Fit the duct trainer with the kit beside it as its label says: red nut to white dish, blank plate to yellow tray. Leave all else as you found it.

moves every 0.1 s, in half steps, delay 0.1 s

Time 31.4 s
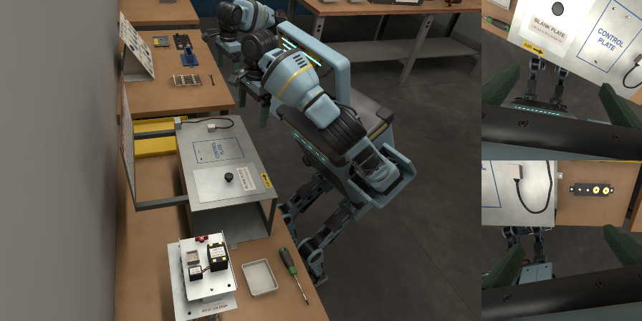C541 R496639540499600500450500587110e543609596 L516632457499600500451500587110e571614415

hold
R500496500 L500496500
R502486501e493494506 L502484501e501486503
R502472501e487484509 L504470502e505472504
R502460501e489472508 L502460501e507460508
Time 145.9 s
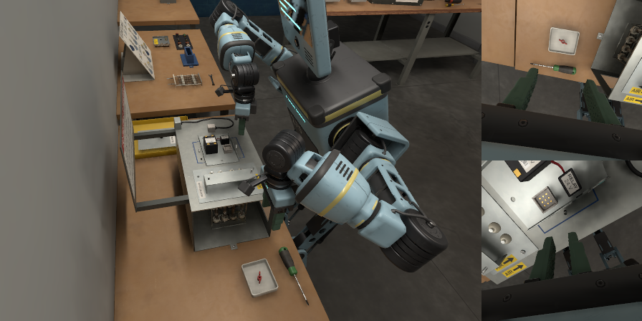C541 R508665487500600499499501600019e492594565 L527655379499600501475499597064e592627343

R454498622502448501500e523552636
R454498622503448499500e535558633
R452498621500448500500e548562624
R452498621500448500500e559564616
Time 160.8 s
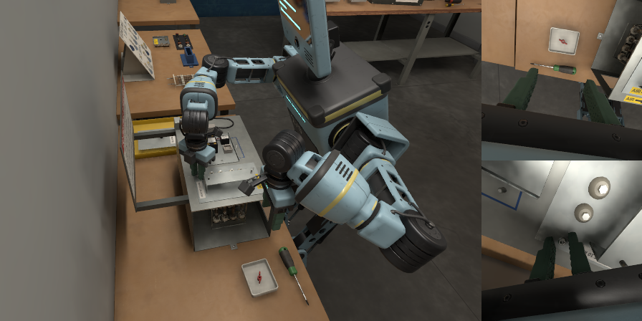C541 R475684442500600500584500446013e484628519 L527655379499600501475499597064e592627343

R499500502500578500500e500492500
R499500502500606500500
R500500500500616500500e502488501
R500500500501618498500
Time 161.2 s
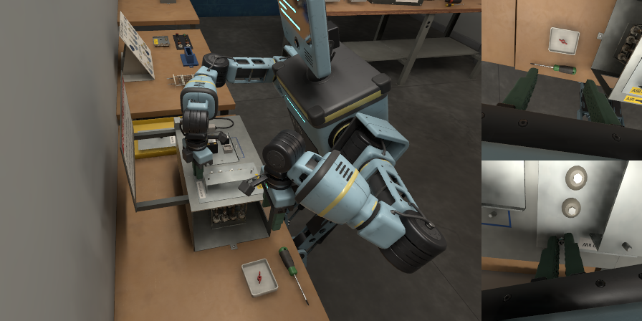C541 R475684442500600499549499413009e484627519 L527655379499600501475499597064e592627343

R500500500501620498500
R500500500503620499500e504488497
R500500500502618501500
R500500500502618501500e504486502
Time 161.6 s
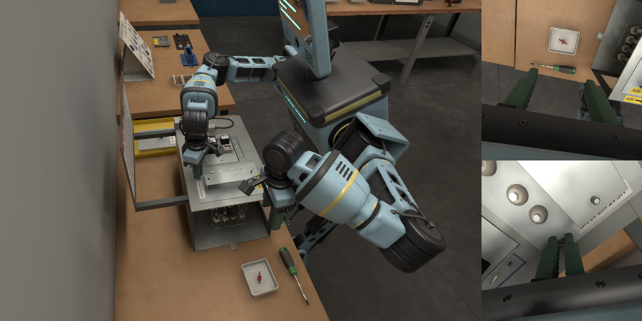C541 R475684442500600500452500412009e484624519 L527655379499600501475499597064e592627343

R500500500500618500500
R500500500500618500500e504482495
R498500499501618498500
R498500499501620498500
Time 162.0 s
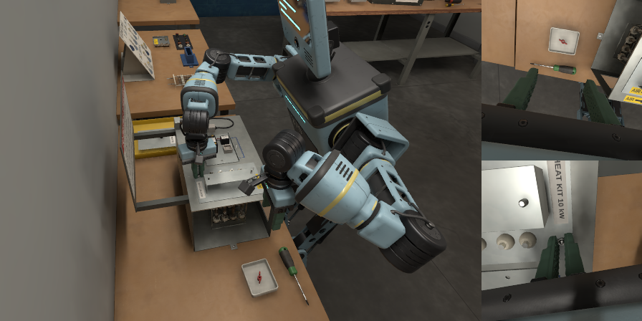C541 R475684442500600500402500482009e485621518 L527655379499600501475499597064e592627343

R498500499500620500500e504484500
R498500499500618500500
R498500499500618500500e506480496
R497500501500618500500
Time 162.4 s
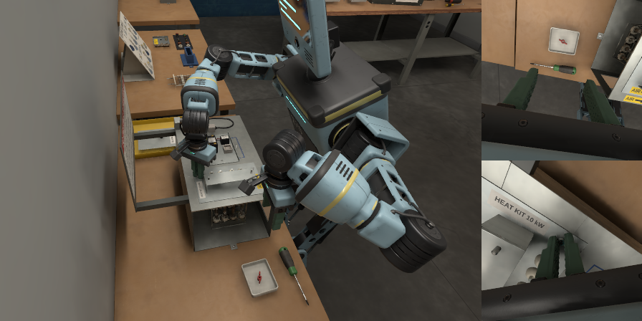C541 R475684442500600499424501565009e486618518 L527655379499600501475499597064e592627343

R497500501500618500500
R497500501502620501500e508480493
R497500501502620501500
R497500501500618500500e510478493
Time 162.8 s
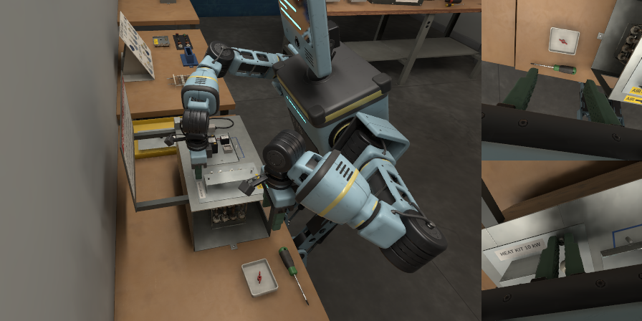C541 R475684442500600500504500600009e488614517 L527655379499600501475499597064e592626343

R497500501500618500500
R497500501500614500500e511478490
R497500501500592500500
R497498501502564501500
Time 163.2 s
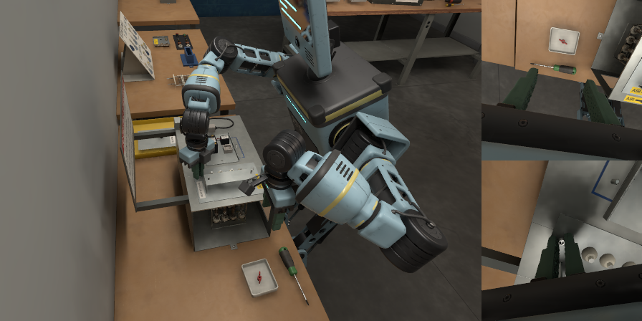C541 R475684442500600499578501563009e490610515 L527655379499600501475499597064e592628343

R497498501502532501500
R497498501500510500500
hold
hold
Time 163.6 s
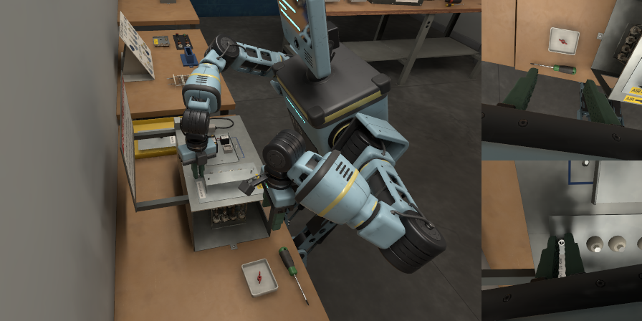C541 R475684442500600499589500545009e490609515 L527655379499600501475499597064e592628343

R495498502502482501510
R495498502502460501500
R497498501500428500500e494510504
R500500500500398500500
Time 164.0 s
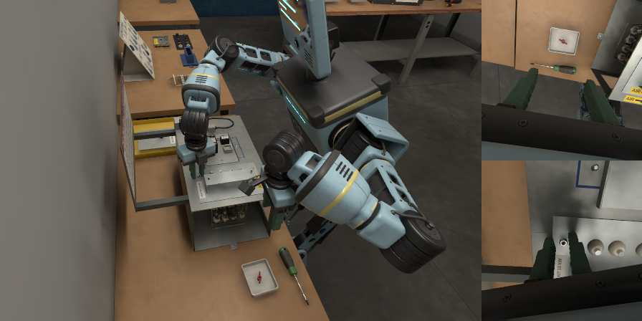C541 R475684442500600500578500562019e489611515 L527655379499600501475499597064e592627343

R500500500500384500500e491518505
R502504501501382498500
R500500500500380500500e491520505
R500500500498380499500
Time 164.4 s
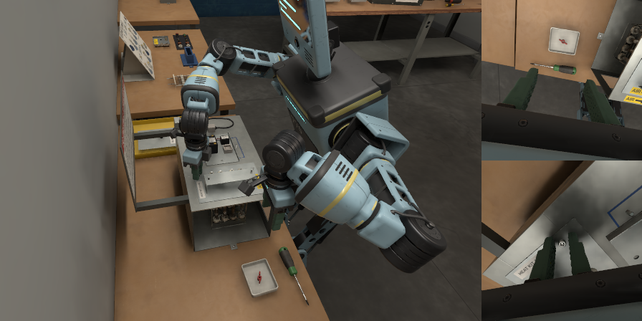C541 R475684442500600500504500600019e487615517 L527655379499600501475499597064e592627343

R502500501500382500500e494516504
R500500500500382500500
R501500498500382500500e496516500
R500502500500382500500
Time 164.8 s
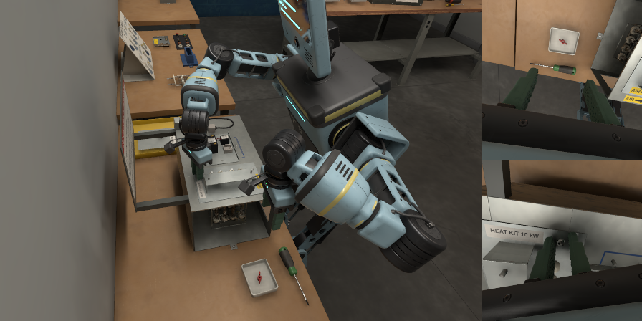C541 R475684442500600500424500565019e486619518 L527655379499600501475499597064e592627343

R500500500500380500500e496512503
R500500500500382500500
R500500500500382500500e497510501
R500500500500380500500
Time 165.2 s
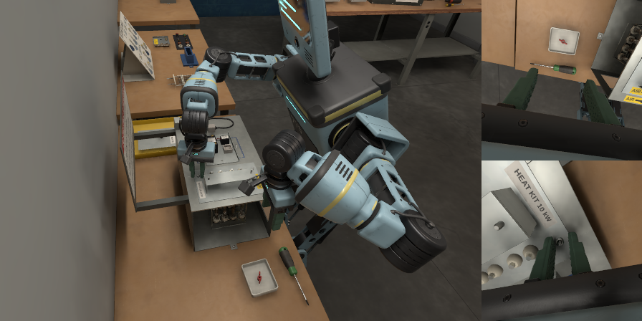C541 R475684442500600500402500482019e485622518 L527655379499600501475499597064e592627343

R500500500500380500500
R500502500501382498500e498512499
R500500500500382500500
R501500498498382499500e498508499
